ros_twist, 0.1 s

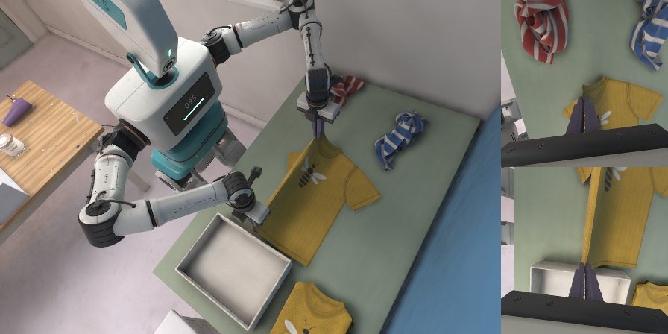R 453 -159 111, 0 0 -100, 100 -1 0, 4. L 455 230 111, 0 0 -100, 100 -1 0, 4. Base. Camera 770 -321 1004, -43 30 -85, 80 57 -20

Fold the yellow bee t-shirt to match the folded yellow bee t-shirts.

right_twist: {linear: {x: -0.014, y: 0.007, z: 0.068}, angular: {x: 0.00, y: 0.00, z: 0.00}}
right_gripper: {position: 0.005}
left_twist: {linear: {x: -0.003, y: 0.008, z: 0.068}, angular: {x: 0.00, y: 0.00, z: 0.00}}
left_gripper: {position: 0.002}
cmd_vel: {linear: {x: 0.000, y: 0.000}, angular: {z: 0.00}}
